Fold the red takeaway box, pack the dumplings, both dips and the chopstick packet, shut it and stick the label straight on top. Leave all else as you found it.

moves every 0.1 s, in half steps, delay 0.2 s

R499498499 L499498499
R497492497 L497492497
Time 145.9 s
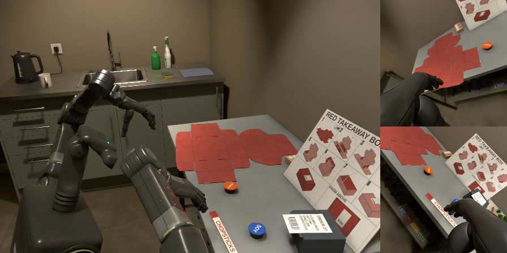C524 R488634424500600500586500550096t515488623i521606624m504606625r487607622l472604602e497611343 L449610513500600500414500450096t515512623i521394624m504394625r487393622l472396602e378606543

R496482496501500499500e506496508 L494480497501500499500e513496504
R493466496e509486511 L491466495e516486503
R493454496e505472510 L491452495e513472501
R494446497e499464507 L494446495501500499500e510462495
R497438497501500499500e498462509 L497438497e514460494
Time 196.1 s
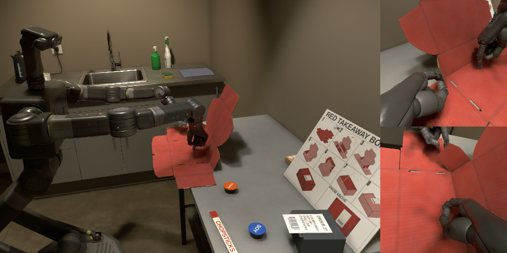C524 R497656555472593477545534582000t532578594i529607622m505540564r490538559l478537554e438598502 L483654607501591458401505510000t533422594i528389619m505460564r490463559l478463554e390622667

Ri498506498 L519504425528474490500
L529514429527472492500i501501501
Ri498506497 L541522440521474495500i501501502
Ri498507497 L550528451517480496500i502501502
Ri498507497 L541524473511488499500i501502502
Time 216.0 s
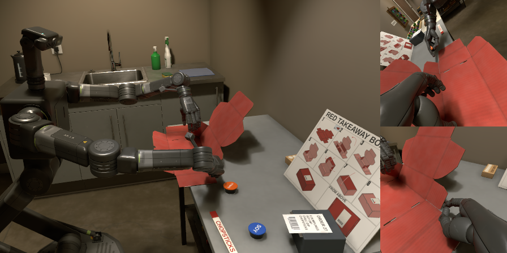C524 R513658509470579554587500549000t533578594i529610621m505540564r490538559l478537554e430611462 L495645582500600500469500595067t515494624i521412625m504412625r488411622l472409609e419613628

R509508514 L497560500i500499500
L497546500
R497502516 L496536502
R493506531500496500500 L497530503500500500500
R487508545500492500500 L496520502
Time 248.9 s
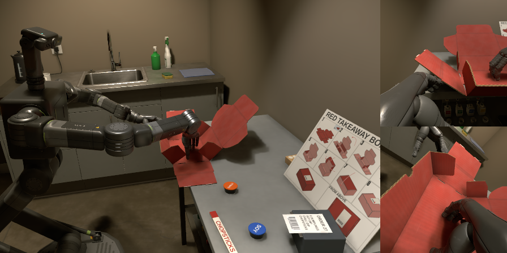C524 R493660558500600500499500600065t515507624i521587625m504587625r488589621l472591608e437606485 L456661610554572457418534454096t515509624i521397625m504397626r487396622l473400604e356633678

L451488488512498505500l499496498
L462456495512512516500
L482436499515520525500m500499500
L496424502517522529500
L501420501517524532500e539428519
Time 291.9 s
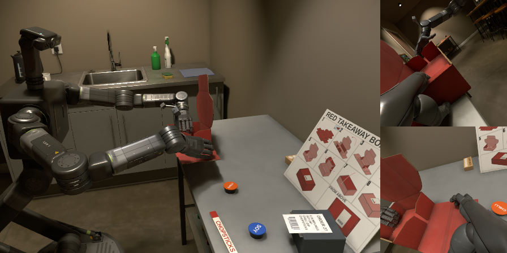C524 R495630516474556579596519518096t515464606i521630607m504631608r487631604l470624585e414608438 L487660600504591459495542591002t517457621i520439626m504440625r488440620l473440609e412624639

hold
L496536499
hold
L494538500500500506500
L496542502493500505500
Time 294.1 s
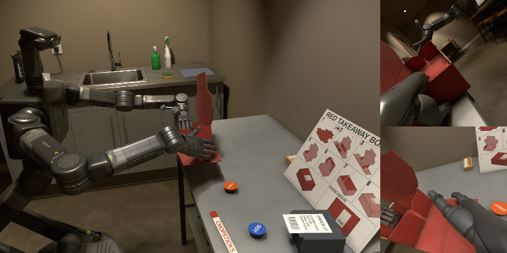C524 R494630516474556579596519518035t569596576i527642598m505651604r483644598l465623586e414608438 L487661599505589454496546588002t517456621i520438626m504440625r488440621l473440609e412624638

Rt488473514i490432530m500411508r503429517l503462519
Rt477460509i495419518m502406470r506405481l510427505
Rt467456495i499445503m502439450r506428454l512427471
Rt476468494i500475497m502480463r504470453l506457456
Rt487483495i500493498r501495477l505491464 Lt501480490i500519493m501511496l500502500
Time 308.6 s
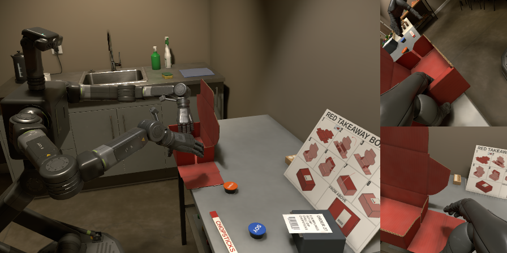C524 R491635513502586550599490513096t515488623i521604625m504606625r487607621l471604602e408607432 L487657596499600505493495600003t517458622i520439625m503440626r488442621l472443609e415614639

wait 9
Lt500476487i499514495m500510495r500502500
hold
L494504500
L487512499t501477488r500503499
L484514499t500488495i500507498m501505498r500501500
R497496503 Lt500500499i501500500m501500500r500499500
Lt500501500i500499500m500499500r500498500l500499500
Lt500501500i500498500m500498500r500497500l500498500
Lt499501500i500497500m499497500r500497500l500497500
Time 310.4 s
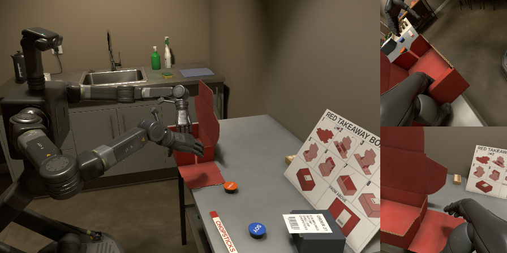C524 R491635513502586550599490513096t515488623i521604625m504606625r487607621l471604602e408607432 L485659596499600505493495600006t518460622i521438626m504440626r487441621l473443609e414615641

Lt499502500i500496500m500496500r500496500l500496500
Lt498509501i500493500m500493500r500494500l500492500
Lt498510502i500493500m501493500l500491500
Lt499509502i501494500
Lt499505501r500498500
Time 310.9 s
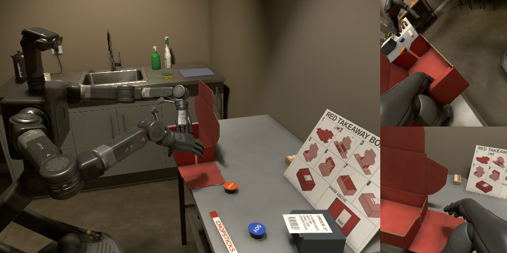C524 R491635513502586550599490513096t515488623i521604625m504606625r487607621l471604602e408607432 L485659596499600505493495600016t516465623i520433625m503434625r487435621l473436609e414615641

L500482500500494500500t500505501i501495501m500496500r500497500l500497501
L501454499497486500500
L503428497496478499500t500505500i500498500r500496500l500496500
L500422497494474497500t500502500i500503500m500501500r500498500l500499500
L500422497496474499500t500504500i500501500m500499500r500496500l500496500e492468520
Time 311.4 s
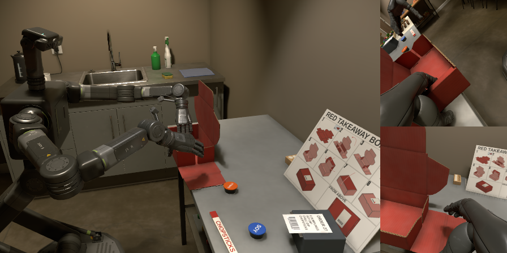C524 R491635513502586550599490513096t515488623i521604625m504606625r487607621l471604602e408607432 L485652595499600504485496599033t515475625i522426626m504428625r487430621l473428609e413613643

L500422497496474499500t500502500i500502500m500501500r500499500l500499500e495466517
L506432478496480499500t500507500i500495500m500494500r500494500l500494500e503468500
L510456450497486500500t500502500i500498500m500498500r500498500l500499500
L515478427t500505500i500496500m500495500r500495500l500495500
L516500420t500502500l500496500
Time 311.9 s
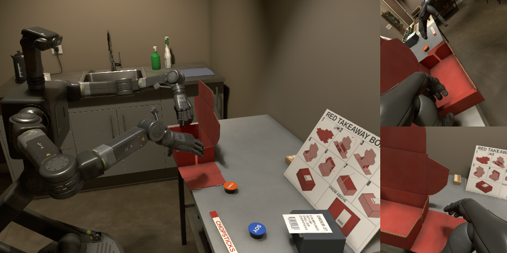C524 R491635513502586550599490513096t515488623i521604625m504606625r487607621l471604602e408606432 L486637592500600500468500595040t515480625i521426626m504426625r487425621l473423609e413606644

L513526439t500505500i500495500m500495500r500495500l500495500
L507552466t500501500i500498500m500498500r500498500
L501572490499498499500t500505500i499496500m500496500r500496500l500497500
L499578499t500501500i499499500m500499500r500499500
L499572501t500505500i500495500m500496500r500496500l500496500
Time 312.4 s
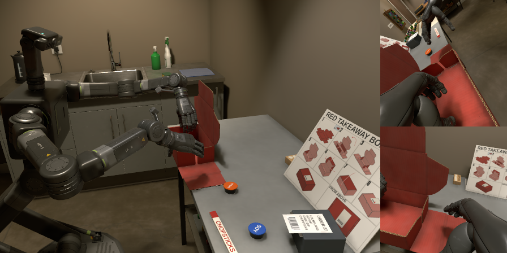C524 R491635513502586551599490513096t515488623i521604625m504606625r487607621l471604602e408607432 L490642578499600500466499594048t515484625i521421626m504421625r487420621l473418609e417610636

L500560500t500505500i500495500m500496500r500496500l500497500e497524494
L500546500l500497500
L497536500
L497528500
L497526503
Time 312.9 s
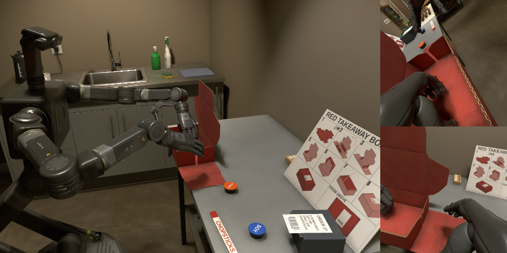C524 R491635513502586550599490513096t515488623i521604625m504606625r487607621l471604602e408606432 L490659577499600500465500594060t515491625i521415626m504416625r487415621l473412609e416616635

L497522503
hold
Lm500498500
hold
hold
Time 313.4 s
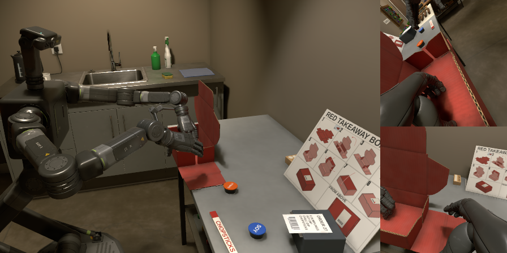C524 R491634513502586550599490513096t515488623i521604625m504606625r487607621l471604602e408606432 L490660577500600499465501594060t515492624i521416626m504417625r487415621l473412609e416617635

Li500498499
Lm500498501
Lt501499500
Lt501498500i500499500
hold
Li500501501
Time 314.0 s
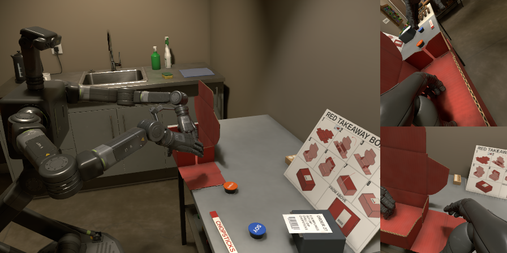C524 R491635513502586550599490513096t515488623i521604625m504606625r487607621l471604602e408606432 L490660577500600500465500594062t515493624i521414625m504416625r487415621l473412609e416617635

hold
Lt500497501
hold
L496522504501500501500
Lt500497500m500497501
Lm500499501
Lt500493500i500503500m500501500
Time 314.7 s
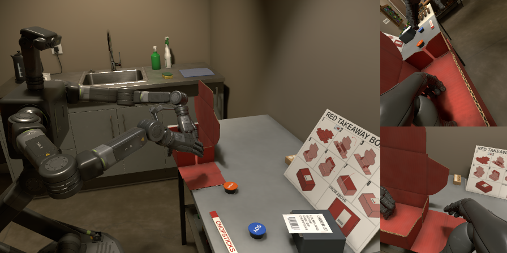C524 R491634513502586550599490513096t515488623i521604625m504606625r487607621l471604602e408606432 L490660577500600500465500594062t515492625i521415626m504416625r487415621l473412609e416617635

Lt500492500i500504500
Lt500493500i500503500
Lt500494500
hold
hold
Lt500495500i500502500
hold
Lt500496500
hold
L496522507i500501500m500500501
Lt500497500
hold
hold
Lm500499500
hold
Lt500498500
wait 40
R474530498499512489500
R447562495496522478500
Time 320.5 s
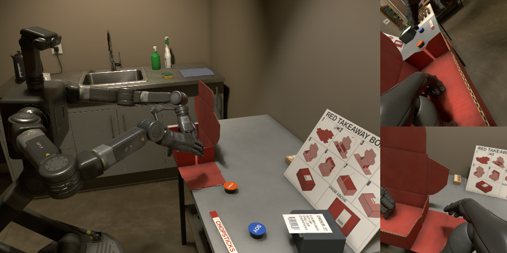C524 R491635513503586550599490512096t515488623i521604625m504606625r487607621l471604602e408606432 L490660577500600499466501594062t515493624i521414625m504416625r487415621l473412609e416617635

R426582498497526470500
R426578501499526469500e443558473
R429578501500526470500e448566483
R433578499499526472500
R443578500499524475500
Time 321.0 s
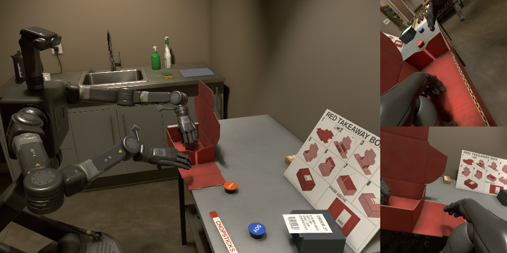C524 R477652512531584545595469493096t515488623i521604625m504606625r487607621l471604602e396617425 L490660577500600499465501594062t515493624i521414625m504416625r487415621l473412609e416618635

R458580502499518480500
R478582504499510486500
R497580506
R517560508
R533534511
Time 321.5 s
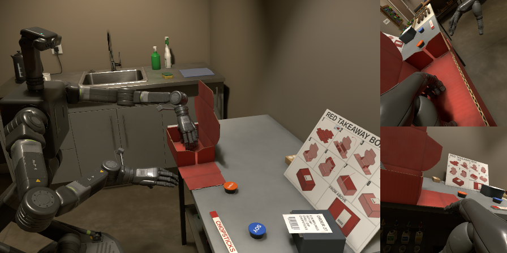C524 R468671512549578540587455481096t515488623i521604625m504606625r487607621l471604602e389632427 L490660577500600499465501594062t515493624i521414625m504415625r487415621l473412609e416618635

R539506511501500501500
R534490510504502501500t500502501i500499500m500498500r500497500l501499501e520498510
R523472505510498501500t500501501i500501500m500499500r500499500l501500500
R511458499516494503500t500502501i500499500m500498500r500498500l500498501
R505446494520486508500i500502499
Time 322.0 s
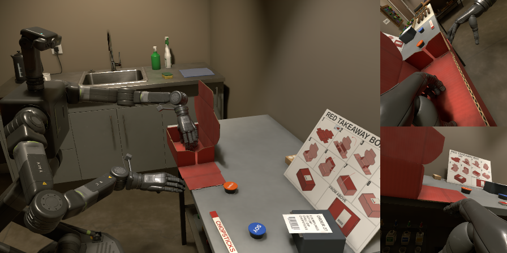C524 R476673514548576544588456480096t515489623i521602625m504604625r487605621l472603603e393634430 L490660577500600499466501594062t515493624i521414625m504416625r487415621l473412609e416618635

R505442494520478510500t500503501i500501500m500499500l499500500
R505442494518470513500i500502500r500498500
R505444494515466516500t500508502i501500500m500497500r500497500l500501500
R505452494511466515500t500515503i500496501m500494500r500497500
R507460495505470513500t500519503i500494501m500493500
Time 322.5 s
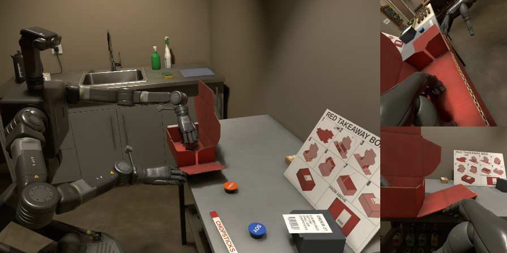C524 R476660513528572563595469494088t515495625i520596627m504601625r487602621l472600605e391621424 L490660577500600499465501594062t515493624i520414625m504416625r487415621l473412609e416618635

R507470495502474510500t500513502r500498500l500499500
R506474500500478508500i501498499m500497500r500498500
R503482500500484506500t500501500
R501484501499488504500t500498499i501503499
R500490506499488504500t499485497i501513498m500504500l500498501e517460508
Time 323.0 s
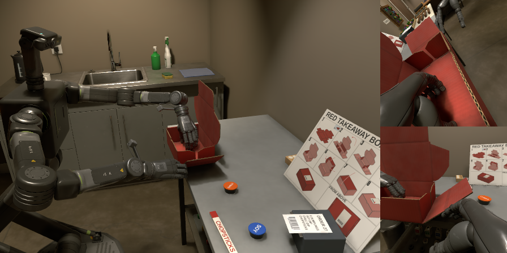C524 R476654512510573568596476512065t516510628i520587627m504594625r488599621l472599605e395606423 L490660577500600499465501594062t515493624i521414625m504416625r487415621l473412609e416618635

R502488504500488503500i502515497e522448509
R507488498499492501500i502515497e517456510
R511488494497494503500i502512497e507486504
R506488500499490504500i501504499m500499500r500498500l500501500e499520499
R506480500499480507500t501502501i500497501m500499500e496540499
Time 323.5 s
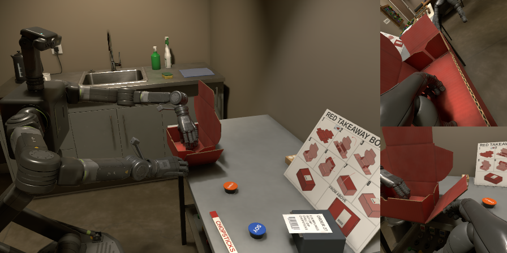C524 R477652511504574568596479518089t514496625i521601625m504598625r488599621l472597606e399597424 L490660577500600499465501594062t515493624i520414625m504416625r487415621l473412609e416618635

R506470500496468510500t501507501i500492502m500498500r500498500l500500501e507536507
R510462501492462509500t501514502i500490502m500497500e525516517
R512460505487458505500t500518501i500490501m500496500r500498500l500498501
R514458505486460501500t500521500i500489501m500494500
R516458503486460501500t500514499r500497500l500499500
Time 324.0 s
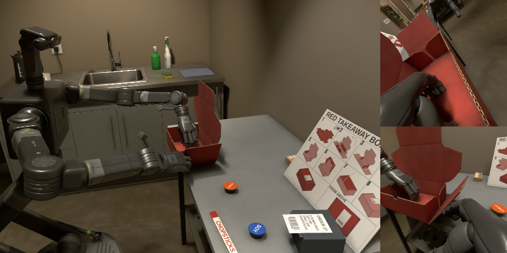C524 R479646510482576562590486542069t515508627i520591627m504595625r488597621l472596607e402602427 L490660577500600499465501594062t515493624i520414625m504416625r487415621l473412609e416618635

R516460503486460501500t500504499i501497500m500496500r500498500
R516462506486460501500t500498499i501500499m500497500
R517464510483462498500t500494499i501502499m500499500l500499501
R518464516483464495500t500494499i501501499m500496500r500494500l500496502
R521466522483464490500t500487499i501506499m500501500r500496500
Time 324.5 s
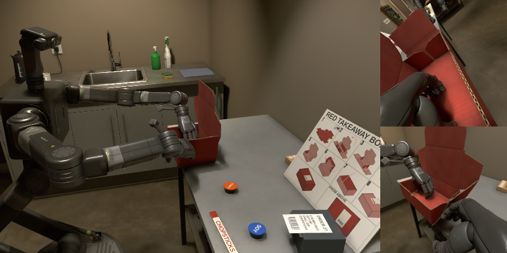C524 R482637510464583543570494571053t515518625i520583626m504589625r488594621l472595607e415600437 L490660577500600499465501594062t515493624i520414625m504416625r487415621l473412609e416618635

R521468524484464485500t500492499i500502499m500497500r500493500l500495502
R521468527484464482500t500490500i500508499m500503500r500501500l500501499e540468560
R521468527484466482500t500497500i500504500m500500499r500499500l501500500
R538470532485468481500t500496500i500507500m500503500r500503500l500503499
R556476540489468482500m500501500
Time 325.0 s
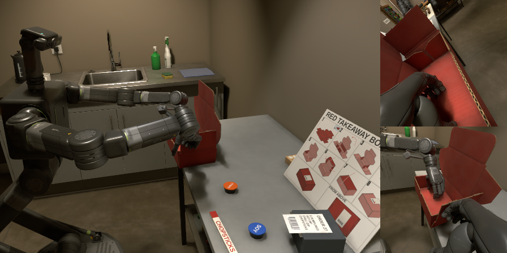C524 R488629515465592517543499590069t515505625i521589625m504589625r488589621l473589609e426593452 L490660577500600499465501594062t515493624i520414625m504416625r487415621l473412609e416617635

R547484535494478486500i501504499
R521492519
Ri501501499
R499498499500500500500i500501500
hold
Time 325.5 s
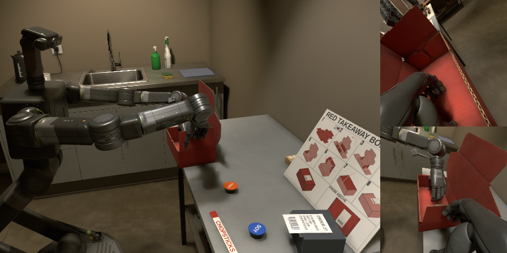C524 R496626520471595510531500595072t515504624i521592625m504590625r488591621l472592608e433590467 L490660577500600499465501594062t515493624i520414625m504416625r487415621l473412609e416617635

Ri500500501
R500500508501496496500t500501500i500498500m500499500r500499500l500499500
R501502523504488487500i500497500
R502504540505478480500i499500500r500498500l500499500
R502506545506476476500t500506500i500498500m500498500
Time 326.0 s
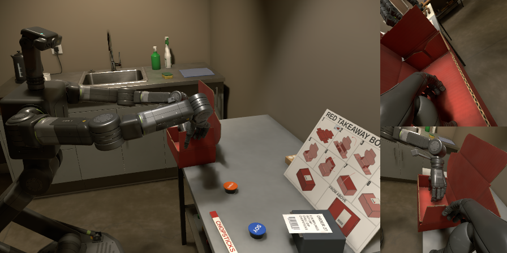C524 R496626521474596510528498596070t515504624i521589625m504589625r488590621l472591608e433591468 L490660577500600499465501594062t515493624i520414625m504416624r487415621l473412609e416617635

R501510544512476475500t500510500i500497500m500497500r500498500l500499501
R499516537517478478500t500511500i500496500m500496500
R497524530523480480500t500498500i500501500m500499500l500498501
R497530527526484483500m500501500r500499500
R498534526531486487500t500494500m500501500r500499500e497544492
